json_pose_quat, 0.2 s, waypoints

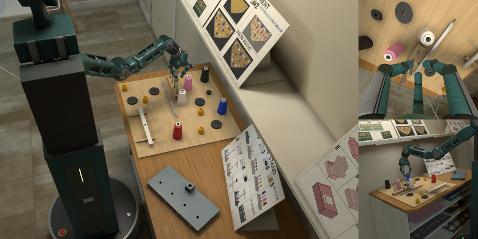R 254 -584 155, 0 0 -100, -2 100 0, 24, tips 0 -21 152, 18 10 153, -18 10 153. Base. Camera -1142 -76 1440, 63 -24 -74, -32 -95 4
{"arm": {"position": [0.254, -0.584, 0.155], "rotation": [0.001, -0.010, 1.000, 0.000], "gripper": 0.024, "thumb": [0.000, -0.021, 0.152], "index": [0.018, 0.010, 0.153], "middle": [-0.018, 0.010, 0.153]}, "base": [0.000, 0.000, 0.000]}

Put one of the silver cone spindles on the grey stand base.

{"arm": {"position": [0.253, -0.583, 0.132], "rotation": [0.001, -0.010, 1.000, 0.001], "gripper": 0.025, "index": [0.017, 0.010, 0.152], "middle": [-0.017, 0.010, 0.152]}, "base": [0.000, 0.000, -0.001]}
